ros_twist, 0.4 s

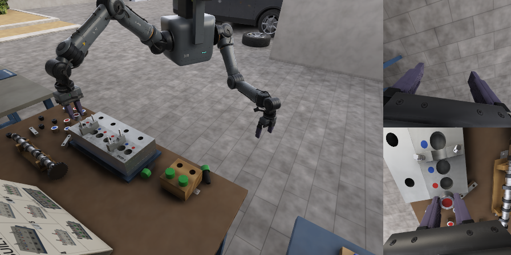R 315 -763 1006, 0 0 -100, 43 -90 0, 29. L 615 183 732, 0 0 -100, 0 100 0, 94. Base. Camera 1232 -703 1526, -68 40 -61, 50 86 1

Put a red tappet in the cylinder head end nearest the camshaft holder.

right_twist: {linear: {x: 0.051, y: 0.019, z: -0.028}, angular: {x: 0.00, y: 0.00, z: 0.00}}
right_gripper: {position: 0.000}
left_twist: {linear: {x: 0.000, y: 0.000, z: 0.000}, angular: {x: 0.00, y: 0.00, z: 0.00}}
left_gripper: {position: 0.094}
cmd_vel: {linear: {x: 0.000, y: 0.000}, angular: {z: 0.000}}
